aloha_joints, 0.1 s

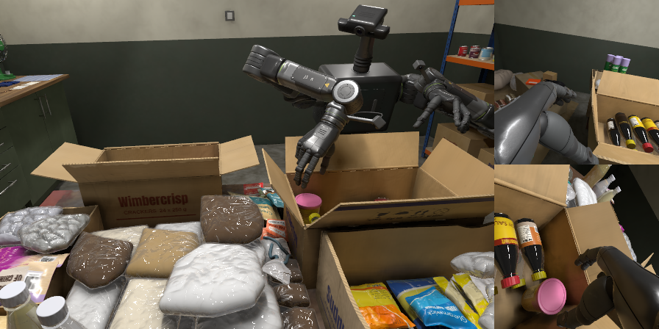R joints -41 141 53 95 78 -90 93, 582 -326 190, -11 -15 -98, 66 -75 4, 86, tips 15 -4 124, 23 97 125, 6 97 125, -10 40 66, -21 39 59. L joints 84 35 -51 142 29 -101 114, 485 62 280, 51 -59 -63, -85 -45 -27, 96, tips 15 12 123, 21 -106 124, 4 -106 125, -13 -107 122, -28 -104 102. Torso joints 146. Camera 1316 -563 577, -90 8 -42, 10 99 -2
[1.467, 0.619, -0.896, 2.473, 0.508, -1.763, 1.993, 1.00, 0.015, 0.012, 0.123, 0.021, -0.106, 0.124, 0.004, -0.106, 0.125, -0.013, -0.107, 0.122, -0.028, -0.104, 0.102, -0.711, 2.452, 0.928, 1.653, 1.363, -1.562, 1.624, 0.89, 0.015, -0.004, 0.124, 0.023, 0.097, 0.125, 0.006, 0.097, 0.125, -0.010, 0.040, 0.066, -0.021, 0.039, 0.059, 0.146]

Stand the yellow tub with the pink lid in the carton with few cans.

[1.467, 0.618, -0.896, 2.473, 0.508, -1.763, 1.993, 1.00, 0.015, 0.012, 0.123, 0.021, -0.106, 0.124, 0.004, -0.106, 0.125, -0.013, -0.107, 0.122, -0.028, -0.104, 0.102, -0.724, 2.432, 0.911, 1.689, 1.341, -1.546, 1.655, 0.90, 0.015, -0.004, 0.124, 0.023, 0.097, 0.125, 0.006, 0.098, 0.125, -0.010, 0.040, 0.067, -0.021, 0.039, 0.059, 0.146]
